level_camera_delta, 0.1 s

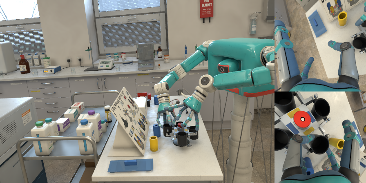R 120 574 1278, 6 86 -51, -99 -1 -12, 43, tips 0 -28 123, 75 0 122, 0 29 123, -84 0 118. L 162 470 1086, -64 76 -10, -16 0 99, 58, tips 0 36 123, 96 0 109, 0 -36 124, -96 0 108. Base. Camera 679, -2 28 96, 100 8 0

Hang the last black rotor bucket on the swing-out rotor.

R501501500500500500486t500518493i500500500m500475488r498500499 L500500500500500500501t500500500i499500501m500500500r500500500 B500500500
